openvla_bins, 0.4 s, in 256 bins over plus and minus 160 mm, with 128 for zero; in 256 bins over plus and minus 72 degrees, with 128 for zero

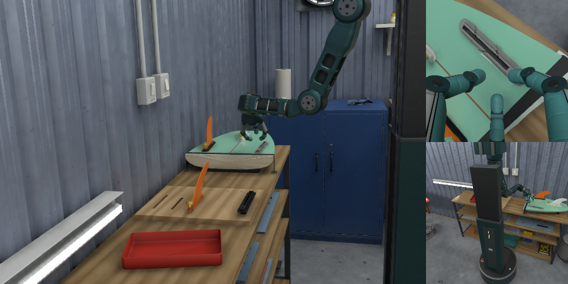R 184 -28 2041, 19 73 66, -12 69 -72, 35, tips 0 -26 152, 22 13 152, -22 13 152. Base. Camera 587, -4 -97 -22

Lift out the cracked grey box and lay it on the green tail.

152 134 179 136 136 133 61 128 128 128 128 128 128 128 128 128 128 128 128
